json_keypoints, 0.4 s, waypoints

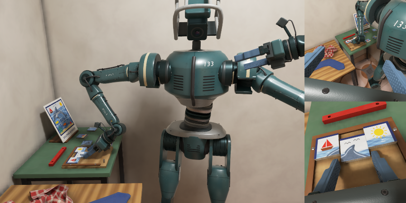R 174 -522 850, 20 -77 -60, -97 -25 0, 59. L 309 179 1329, -23 -92 -32, -89 33 -32, 110. Base. Camera 1142 101 1425, -93 -26 -27, -27 96 -3
{"right": {"points": [150.2, -429.8, 922.5, 212.3, -512.5, 850.0, 135.7, -532.1, 849.8]}, "left": {"points": [336.5, 289.5, 1368.1, 251.4, 200.9, 1308.6, 366.8, 157.7, 1349.9]}, "base": [0.0, 0.0, 0.000]}

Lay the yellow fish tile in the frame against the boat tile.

{"right": {"points": [151.8, -435.7, 922.6, 206.0, -520.4, 850.0, 145.2, -536.0, 849.9]}, "base": [-0.1, 0.0, 0.000]}
